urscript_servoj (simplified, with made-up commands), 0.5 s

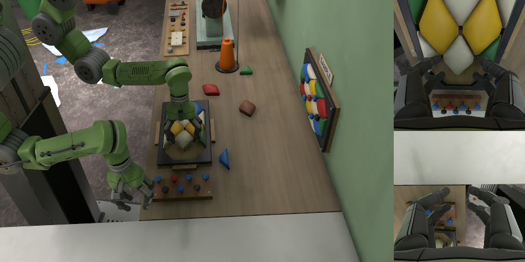R joints 0 -47 48 110 130 134 -59, 320 -196 870, 10 0 -100, -98 -16 -10, 34, tips 18 -25 146, 18 25 147, -18 25 147, -18 -25 147. L joints -10 -38 63 76 142 123 -21, 389 120 828, 2 -9 -100, 98 18 0, 68, tips 18 42 147, 18 -42 147, -18 -37 146, -18 37 146. Torso joints 738. Base. Camera 643 -774 1704, -17 72 -68, 98 17 -6
right: servoj([-0.0076, -0.8199, 0.8447, 1.9228, 2.2708, 2.3454, -1.0294])
right: rq_move(186)
right: set_thumb([0.018, -0.025, 0.146])
right: set_index([0.018, 0.025, 0.147])
right: set_middle([-0.018, 0.025, 0.147])
right: set_ring([-0.018, -0.025, 0.147])
left: servoj([-0.1808, -0.6559, 1.1045, 1.3184, 2.4776, 2.1545, -0.3700])
left: rq_move(117)
left: set_thumb([0.018, 0.042, 0.147])
left: set_index([0.018, -0.042, 0.147])
left: set_middle([-0.018, -0.037, 0.146])
left: set_ring([-0.018, 0.037, 0.146])
set_torso([0.738])
set_base([0.000, 0.000, 0.0000])

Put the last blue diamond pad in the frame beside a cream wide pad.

right: set_middle([-0.018, 0.024, 0.146])
left: servoj([-0.1769, -0.6658, 1.1489, 1.3056, 2.4258, 2.2164, -0.3986])
left: rq_move(120)
left: set_index([0.018, -0.043, 0.147])
left: set_middle([-0.018, -0.043, 0.146])
left: set_ring([-0.018, 0.043, 0.146])
